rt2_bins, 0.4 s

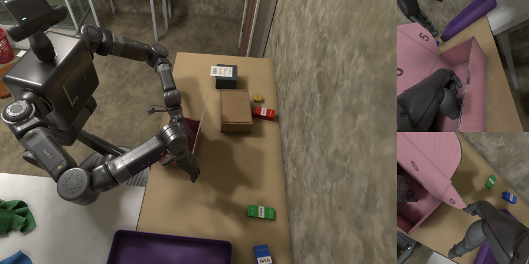R 535 -171 150, -45 -8 -89, 88 16 -45, 96, tips 15 -12 123, 21 105 125, 4 106 126, -12 107 122, -28 104 102. L 470 25 -1, 4 -6 -100, -56 83 -7, 16, tips 17 -26 106, 17 -70 109, 6 -44 75, -10 -40 66, -21 -39 59. Base. Camera 715 -625 1053, -14 57 -81, 97 25 1

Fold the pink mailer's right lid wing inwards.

0 99 147 123 131 108 130 0 128 128 128 128 128 128 128 128 128 128 128 128 128 128 128 128 129 128 128 128 128 181 128 128 127 128 129 128 128 128 128 128 128 128 128 128 128 128 128 128
